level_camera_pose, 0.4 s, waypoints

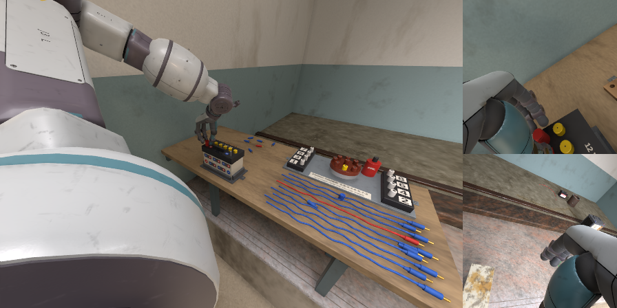R 678 138 -72, 0 100 0, 94 0 33, 119, tips 21 -14 152, 30 130 154, 6 130 155. L -117 344 698, -2 100 3, 77 3 -63, 26, tips 21 -35 153, 33 -81 155, 9 -81 154. Base. Head 70 31. Camera 497, 0 52 86, 100 0 0
R669534232500600500594500533119t500500500i500500500m500500500 L471586425498600503577503437026t500500500i500500500m500500500 B500500500 E500500

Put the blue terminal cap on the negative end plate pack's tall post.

R669534232500600500594500534119 L471582425498600503577503437025t500499500i500501500m500501500
